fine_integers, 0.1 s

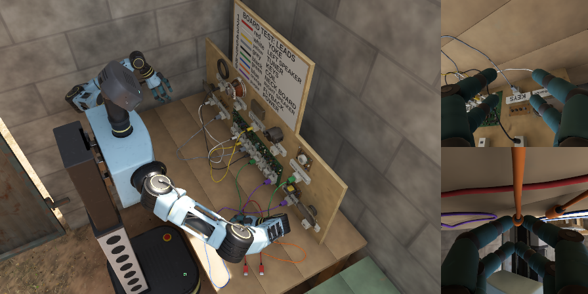R 309 -277 37, -62 57 -54, -67 -74 0, 8, tips 18 -8 131, 19 16 131, -19 7 130, -19 -6 130. L 345 413 198, 41 -24 -88, 50 87 0, 40, tips 18 28 131, 19 -28 131, -19 -28 131, -19 28 131. Base. Camera -53 -878 1318, 31 58 -75, 88 -47 0
30946,-27690,3702,-23181,8945,12729,823,1821,-829,13113,1857,1615,13133,-1857,651,13004,-1857,-643,12997,34517,41302,19772,6908,25680,-1746,4003,1812,2807,13136,1857,-2817,13108,-1857,-2787,13084,-1857,2788,13106,0,0,0

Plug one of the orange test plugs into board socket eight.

29281,-27560,5953,-23498,8692,12636,0,1821,-513,13004,1857,912,12931,-1857,422,12899,-1857,-415,12893,34506,41298,19761,6908,25674,-1729,4044,1813,2803,13139,1857,-2818,13114,-1857,-2799,13083,-1857,2755,13133,-11,-1,1
